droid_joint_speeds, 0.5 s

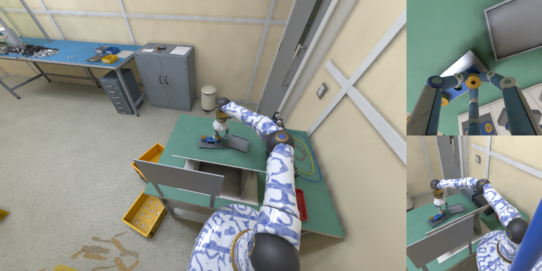R joints 14 81 80 67 -78 84 -157, 621 186 75, 0 0 -100, -88 -48 0, 23, tips 0 -21 146, 15 9 146, -18 9 146. Torso joints 595. Base. Head 11 49. Camera 17 167 767, 65 13 -75, 20 -98 0

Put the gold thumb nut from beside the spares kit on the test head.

[-0.01, 0.01, -0.01, -0.01, 0.00, -0.01, 0.43, 0.95, 0.000, 0.000, 0.000, 0.003, 0.001, 0.002, 0.000, 0.000, 0.000, 0.000, 0.000, 0.000, 0.000, 0.00, 0.00]
